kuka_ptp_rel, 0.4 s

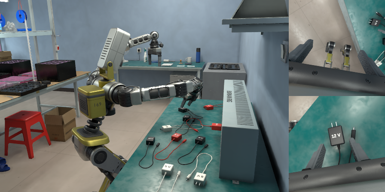R joints 97 31 -103 60 128 -73 -69, 573 -139 58, -1 50 -87, 100 3 0, 58. L joints 139 8 -127 47 -38 106 -150, 497 123 331, 0 0 -100, 0 -100 0, 110. Torso joints 275. Base. Camera -607 -1383 605, 53 80 -27, 83 -56 -3

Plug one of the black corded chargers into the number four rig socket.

R: PTP_REL {A1 -3.48, A2 -1.89, A3 0.23, A4 0.19, A5 -1.67, A6 3.66, A7 0.66}
